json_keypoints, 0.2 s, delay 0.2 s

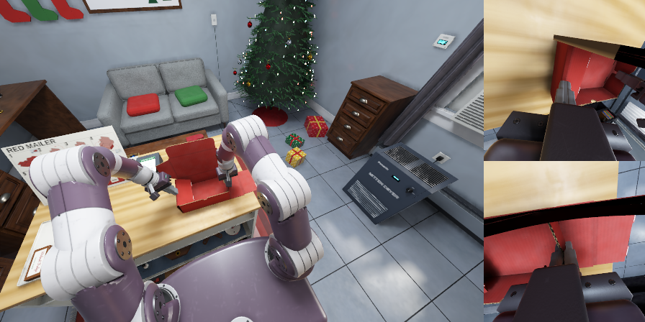R 473 -125 836, 6 0 -100, 0 -100 0, 7. L 478 128 887, -1 -40 -91, -3 -91 40, 0. Base. Head -21 49. Camera 12 -27 1547, 61 -23 -76, -36 -93 0
{"right": {"points": [465.9, -124.3, 956.0, 473.0, -111.1, 836.2, 473.1, -138.1, 836.2]}, "left": {"points": [479.4, 176.8, 996.9, 477.8, 119.2, 891.2, 478.4, 137.5, 883.1]}, "base": [0.0, 0.0, 0.000], "head": [-0.364, 0.862]}

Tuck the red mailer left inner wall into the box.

{"right": {"points": [465.6, -124.9, 952.2, 472.5, -111.7, 832.4, 472.5, -138.5, 832.5]}, "left": {"points": [480.1, 152.8, 997.0, 479.5, 110.5, 884.3, 480.0, 129.8, 878.9]}, "base": [0.0, -0.1, -0.001]}
